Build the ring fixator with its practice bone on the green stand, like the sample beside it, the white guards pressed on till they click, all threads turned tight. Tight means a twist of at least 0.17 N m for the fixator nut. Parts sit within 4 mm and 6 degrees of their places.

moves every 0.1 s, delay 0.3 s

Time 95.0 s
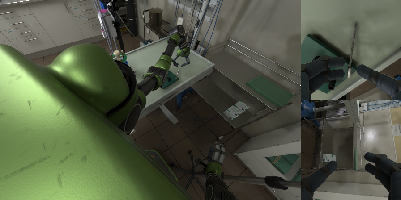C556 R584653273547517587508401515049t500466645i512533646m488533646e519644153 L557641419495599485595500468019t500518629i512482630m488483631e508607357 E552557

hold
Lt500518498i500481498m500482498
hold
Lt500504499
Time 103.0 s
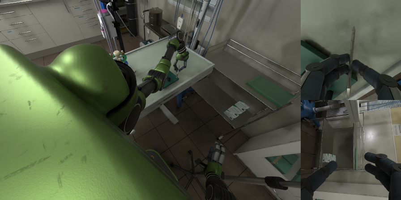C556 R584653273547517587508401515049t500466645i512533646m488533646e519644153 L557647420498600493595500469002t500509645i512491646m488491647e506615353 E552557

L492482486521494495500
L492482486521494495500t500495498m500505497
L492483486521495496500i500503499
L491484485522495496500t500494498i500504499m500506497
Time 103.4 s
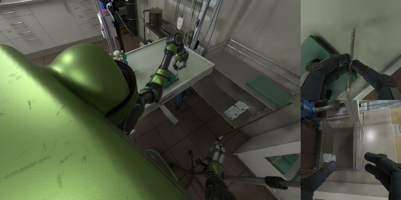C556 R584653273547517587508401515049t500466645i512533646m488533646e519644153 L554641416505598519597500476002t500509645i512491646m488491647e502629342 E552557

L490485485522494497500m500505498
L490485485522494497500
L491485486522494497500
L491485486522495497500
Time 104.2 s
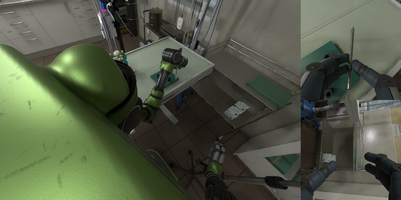C556 R584653274547517587508401515049t500466645i512533646m488533646e519644153 L549631409508576565599500488001t500509645i512490647m488491646e496645321 E552557

L490487485522494499500
L490488485522494500500
L490488485522495500500
L489489486522495500500
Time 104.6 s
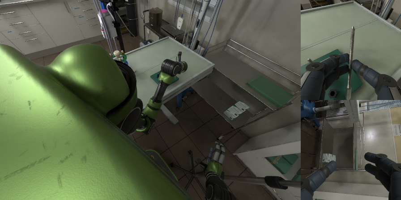C556 R584653274547517587508401515049t500466645i512533646m488533646e519644153 L545625404503553585600500496002t500509645i512490647m488491647e489653304 E552557

L489489485523495501500
L489490485523494501500
L489493484522494501500
L489496485520495501500
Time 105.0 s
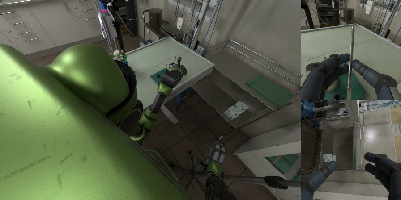C556 R584653274547517587508401515049t500466645i512533646m488533646e519644153 L541621399497529596600500503002t500509645i512490647m488491647e481656291 E552557

L492504489515496501500
L496510494510498501500
L499510498505499501500
L499506499
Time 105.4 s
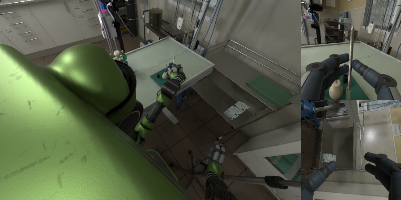C556 R584653274547517587508401515049t500466645i512533646m488533646e520644154 L537619395491505599600500509002t500509645i512490647m488491647e473656281 E552557

L500502499501500500500
hold
hold
L497501500500498500500
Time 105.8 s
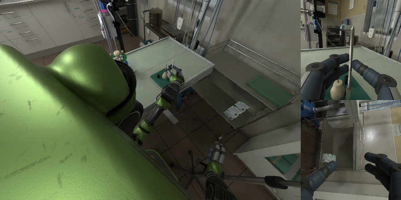C556 R584653274547517587508401515049t500466645i512533646m488533646e520644153 L537622394490500599599500510002t500509645i512490647m488491647e471656279 E552557

L495503500500496500500
L496505500
L497507500500497500500
L498508500
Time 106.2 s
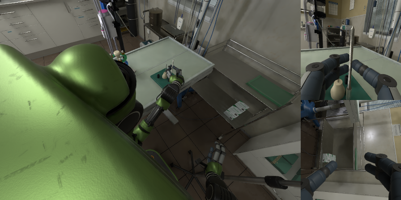C556 R584653274547517587508401515049t500466645i512533646m488533646e520644154 L536622394488500599599500512002t500509645i512490647m488491647e471656279 E552557

L499508500
L499507499
L499506499
L499505499
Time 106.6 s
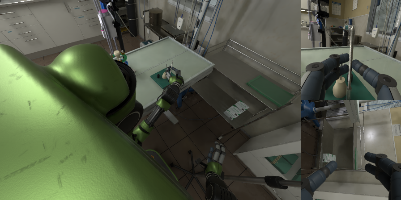C556 R584653274547517587508401515049t500466645i512533646m488533646e520644154 L536625394486500599599500514002t500509645i512490647m488491647e471656278 E552557

hold
hold
hold
hold
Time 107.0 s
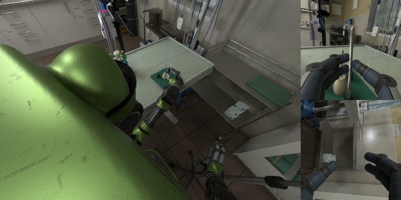C556 R584653274547517587508401515049t500466645i512533646m488533646e520644154 L536627394486500599599500514002t500509645i512490647m488491647e470656278 E552557

hold
hold
L499499500
hold
hold
L500499500
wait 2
L501501500499500501500
L501503501498500502500
L502506501498500503500
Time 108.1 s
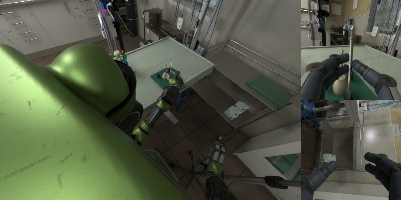C556 R584653274547517587508401515049t500466645i512533646m488533646e520644154 L536627394485500599599500515002t500509645i512490647m488491647e470656278 E552557

L501510501
L500512500
L499513499
L499509499
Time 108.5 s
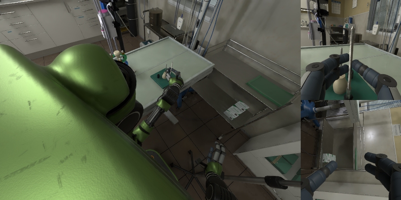C556 R584653274547517587508401515049t500466645i512533646m488533646e519644154 L536629395485502599599503515002t500509645i512490647m488491647e471656278 E552557

hold
hold
hold
Lt500497499m500503499
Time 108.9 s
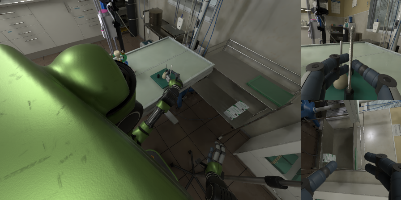C556 R584653274547517587508401515049t500466645i512533646m488533646e520644154 L536633395485502599599503515002t500509645i512490647m488491647e470656278 E552557

Lt500499500i500501500m500501500
Lt500501500i500499500m500499500
Lt500502500i500498500m500498500
Lt500503500i500496500m500496500
Lt500505500i500495500m500495500
Lt500510500i500491500m500491500
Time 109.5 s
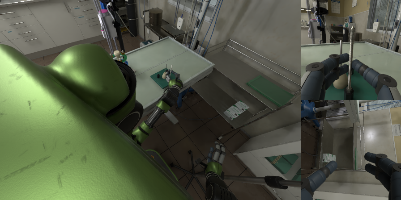C556 R584653274547517587508401515049t500466645i512533646m488533646e520644154 L536633395485502599599503514004t500510646i512489647m488490647e470656278 E552557

Li500493500
hold
hold
hold
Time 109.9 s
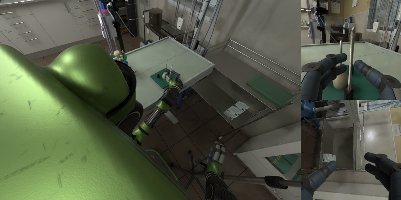C556 R584653274547517587508401515049t500466645i512533646m488533646e520644154 L536633395485502599599503514016t500517646i512483647m488484647e470656278 E552557

L500499500
hold
hold
hold
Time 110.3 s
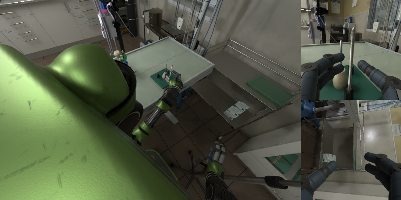C556 R584653274547517587508401515049t500466645i512533646m488533646e520644154 L536633395485502599599503514024t500521646i512480647m488480647e470656278 E552557

L499496499
L499494499
hold
hold
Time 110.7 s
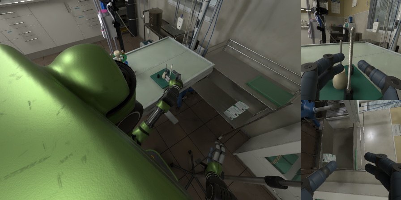C556 R584653274547517587508401515049t500466645i512533646m488533646e520644154 L536632395485502599599503514024t500521646i512480647m488480647e470656278 E552557

hold
L500499500
R500495500e500496500 L500495500e500496500
R500488500e500488500 L499488500e500488500
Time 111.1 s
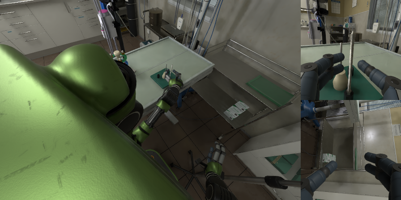C556 R584653274547517587508401515049t500466645i512533646m488533646e520644154 L536631395485502599599503514024t500521646i512480647m488480647e470656278 E552557

R499479500e500480500 L499479499e500480500
R499472499e500476500 L499471499e501476501
R499469499e500475501 L499469499e501475501
R500469499e500475501 L500469500e501475501
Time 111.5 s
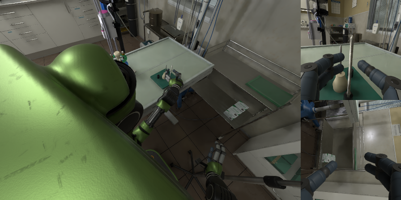C556 R584653274547517587508401515049t500466645i512533646m488533646e520644154 L536631395485502599599503515024t500521646i512480647m488480647e470656278 E552557

R500472500e500475501 L500473500e500474500
R500475500e500474500 L500474500e500474500
R499475500e500474500 L499475499e499474499
R499474499e500474499 L499474499e500474499
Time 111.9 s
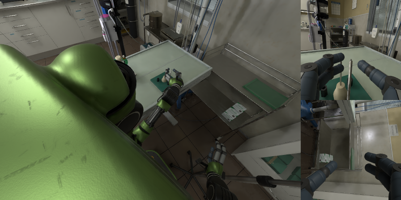C556 R584651274547517587508401515049t500466645i512533646m488533646e520644154 L536629395485502599599503514024t500521646i512480647m488480647e471656279 E552557

R499476499e500474499 L499477499e499474499
R500483499e499476498 L499483500e499477498
hold
hold
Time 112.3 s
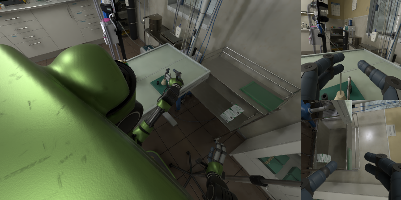C556 R584652274547517587508401515049t500466645i512533646m488533646e520645154 L536629395485502599599503514024t500521646i512480647m488480647e470657278 E552557

hold
hold
R499499500 L500498499
hold
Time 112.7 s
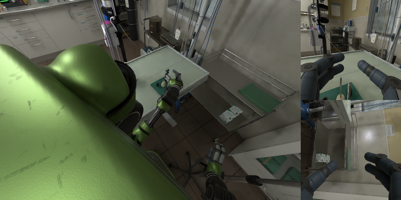C556 R584653274547517587508401515049t500466645i512533646m488533646e519644154 L536631395485502599599503514024t500521646i512480647m488480647e470656278 E552557

L495499497500499500500t500497499i500502499m500502499
L484499491500494500500t500492497i500506498m500506498
L470500485499488500500t500497499i500502499m500502499
L457499480499483500500t500493497i500506498m500506498
L448500479499480499500t500503502i500499501m500498501
L443500479500478499500
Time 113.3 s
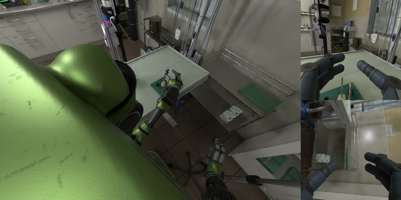C556 R584653274547517587508401515049t500466645i512533646m488533646e520644153 L534631394484502599599503516020t500519645i512481646m488482646e469656277 E552557

L441501481500477499500
L440501483500477500500
L439501484500477500500t500501500
L439502485500477499500
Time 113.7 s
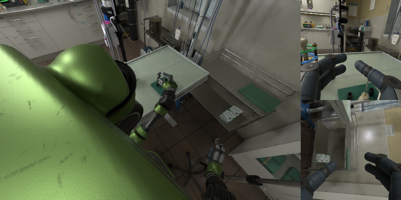C556 R584653274547517587508401515049t500466645i512533646m488533646e520644154 L515631386459503591591503540018t500518645i512483646m488483646e462655270 E552557

L439502485500477499500
L439502486500477499500
L439503486499477499500
L439503485499477499500
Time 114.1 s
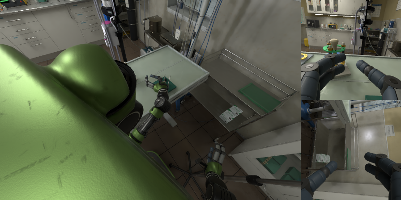C556 R584653274547517587508401515049t500466645i512533646m488533646e520644154 L496632381439504579579503561020t500519646i512483646m488482646e459654266 E552557

L439503484499477499500
L440503483500477499500
L440504482500477499500
L441504481500477499500
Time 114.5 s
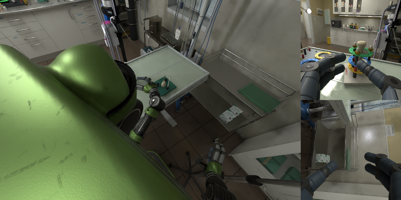C556 R584653274547517587508401515049t500466645i512533646m488533646e520644154 L471633375418505557557502582020t500519646i512483646m488482646e460653260 E552557

L441504479500477500500
L442505477500477499500
L443505474500477499500
L445505471500477499500
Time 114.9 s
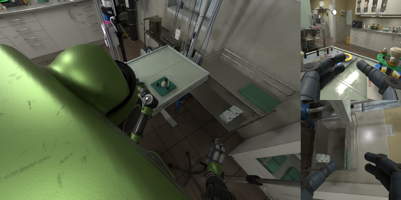C556 R584653274547517587508401515049t500466645i512533646m488533646e520644154 L450634369406506533533501594020t500519646i512483646m488482646e464652257 E552557

L446506469500477499500
L448506466500477499500
L450507463500478499500
L452507460500478499500
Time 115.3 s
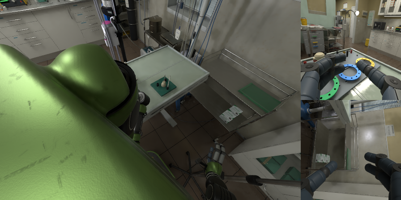C556 R584653274547517587508401515049t500466645i512533646m488533646e520644154 L432636360401507509509501600020t500519646i512483646m488482646e469652256 E552557

L453507458500478499500
L455507456501477499500
L457508455501477499500
L459510453500477499500
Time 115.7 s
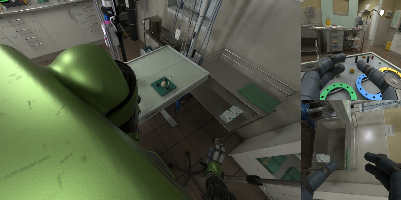C556 R584653274547517587508401515049t500466645i512533646m488533646e520644154 L412638345403508479479501598020t500519646i512483646m488482646e477653256 E552557

L461511453500478499500
L463513453500479500500
L467514458501481500500
L475516467501484500500
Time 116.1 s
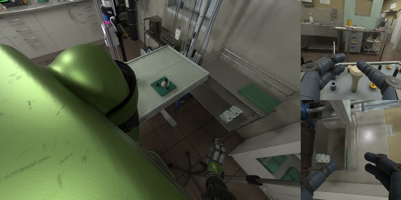C556 R584653274547517587508401515049t500466645i512533646m488533646e520644154 L397641329412509453453500588020t500519646i512483646m488482646e483653260 E552557

L483514479500489499500
L492509489500494499500
hold
hold
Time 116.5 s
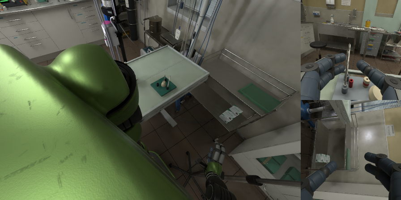C556 R584653274547517587508401515049t500466645i512533646m488533646e520644154 L387646315424510436436500577020t500519646i512483646m488482646e485654265 E552557

hold
hold
hold
hold
L500501500
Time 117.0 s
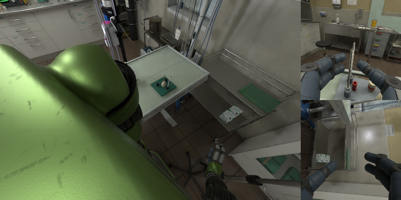C556 R584653274547517587508401515049t500466645i512533646m488533646e520644154 L386648313427510432432500573020t500519646i512483646m488482646e485654266 E552557

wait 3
L496501497
L492502494
L489503491500499500500
L489502491
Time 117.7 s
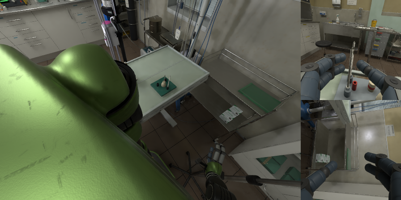C556 R584653274547517587508401515049t500466645i512533646m488533646e520644154 L385648313427510432432500573020t500519646i512483646m488482646e485654266 E552557

L490501491
L491500492
hold
hold
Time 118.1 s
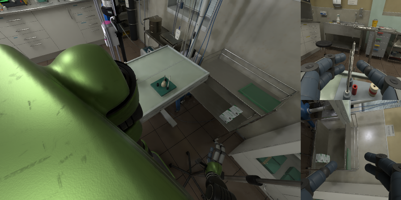C556 R584653274547517587508401515049t500466645i512533646m488533646e520644154 L382649310428510432431500573020t500519646i512483646m488482646e486654267 E552557

hold
Lt500495500i500504500m500504500
Li500505500m500505500
L500500499t500495500
Lt500495500i500505500m500505500
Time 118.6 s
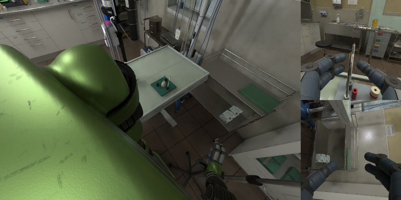C556 R584653274547517587508401515049t500466645i512533646m488533646e520644154 L380649308428510432431500573020t500519646i512483646m488482646e486654267 E552557

Lt500495500i500505500m500505500
Lt500495500i500505500m500505500
Lt500495500i500505500m500505500
Lt500499500i500501500m500505500
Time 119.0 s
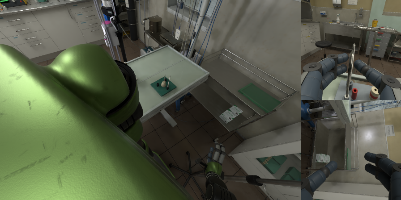C556 R584653274547517587508401515049t500466645i512533646m488533646e520644154 L380649308428510432431500573010t500514646i512487647m488487647e487654267 E552557

Lt500497498i500502499m500502499
Lt500494497i500505498m500504498
L500499500t500492496i500505497m500504497
L500495500i500506498m500505498
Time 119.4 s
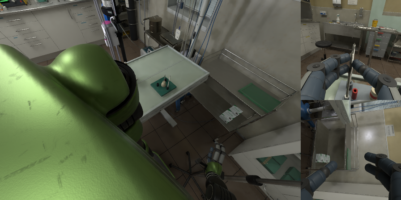C556 R584653274547517587508401515049t500466645i512533646m488533646e520644154 L380649308428510432431500573003t500511646i512491647m488491647e487654267 E552557

L500491500
L500489500m500505498
L500489500t500494498
L500492500
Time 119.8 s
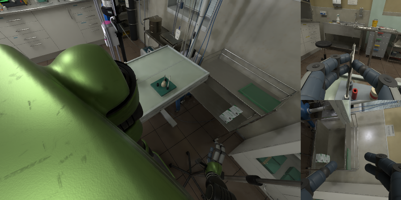C556 R584653274547517587508401515049t500466645i512533646m488533646e520644154 L380649308428510432431500573001t500509645i512491647m488491647e487654267 E552557

hold
hold
hold
L501484500500502501500
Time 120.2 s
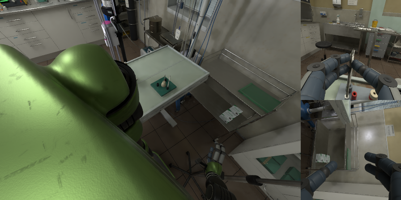C556 R584653274547517587508401515049t500466645i512533646m488533646e520644154 L380645308428511432431500573001t500509645i512491647m488491647e486654268 E552557

L503469502500505501500
L513455508500508500500
L524451515500512500500
L536454523500514500500
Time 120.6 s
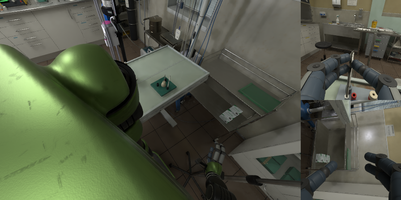C556 R584653274547517587508401515049t500466645i512533646m488533646e520644154 L380641309426510433433500574001t500509645i512491647m488491647e486654267 E552557

L543462528500515500500
L548470533500515500500
L551477535500514500500
L553483536500514500500
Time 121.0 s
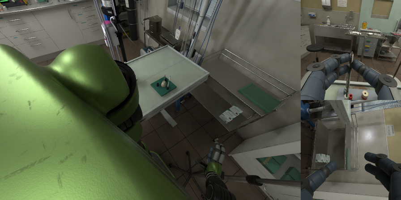C556 R584653274547517587508401515049t500466645i512533646m488533646e520644154 L391625316417510446445500584001t500509645i512491647m488491647e485654263 E552557

L554487537500514500500
L555490538500515500500
L555492538500517501500
L554495537500518501500
